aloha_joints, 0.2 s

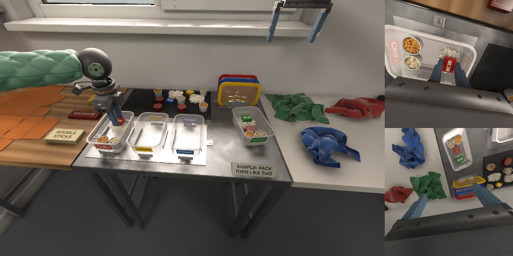R joints 124 49 -102 104 -65 98 -125, 710 -243 1138, 0 0 -100, 0 100 0, 110. L joints 112 68 -110 128 96 -85 -31, 591 328 875, 0 0 -100, 100 0 0, 27. Torso joints 502. Head 5 42. Camera 143 8 1267, 73 6 -68, 8 -100 0
[1.954, 1.191, -1.926, 2.241, 1.677, -1.483, -0.550, 0.25, 2.172, 0.854, -1.776, 1.820, -1.136, 1.719, -2.184, 1.00, 0.502, 0.081, 0.735]

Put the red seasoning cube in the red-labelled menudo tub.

[1.944, 1.193, -1.928, 2.245, 1.665, -1.474, -0.546, 0.22, 2.172, 0.854, -1.776, 1.820, -1.136, 1.719, -2.184, 1.00, 0.502, 0.081, 0.735]
